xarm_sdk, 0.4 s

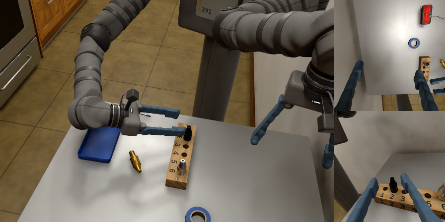R 476 45 100, -62 74 -26, 77 64 -1, 56. L 589 340 281, 0 0 -100, 11 -99 0, 124. Camera 1099 304 759, -67 -31 -68, -48 88 7
right.set_servo_cartesian([476.0, 45.0, 100.1, -178.9, -74.9, 128.8])
right.set_gripper_position(385)
left.set_servo_cartesian([589.3, 340.3, 280.9, 180.0, 0.0, 6.6])
left.set_gripper_position(850)

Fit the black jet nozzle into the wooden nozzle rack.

right.set_servo_cartesian([472.0, -1.9, 170.3, -178.6, -75.1, 128.7])
left.set_servo_cartesian([589.3, 340.3, 281.0, 180.0, 0.0, 6.6])
